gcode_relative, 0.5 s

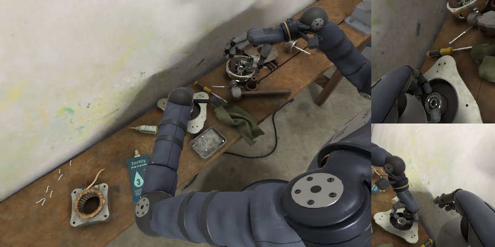R 466 -101 206, 17 47 -87, 66 60 45, 96, tips 15 -12 123, 21 106 124, 4 106 125, -13 107 122, -28 104 102. L 546 65 23, 0 0 -100, -73 69 -1, 18, tips 17 -24 106, 17 -71 108, 6 -43 75, -10 -40 66, -21 -39 60. Base. Camera 137 405 783, 41 -33 -85, -66 -75 -3

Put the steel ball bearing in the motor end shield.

T2 G91 G1 X11.4 Y-35.6 Z47.2 A0.6 B-1.2 C-10.8 S18.7
T2 M100 (index) 0.5 1.2 0.0
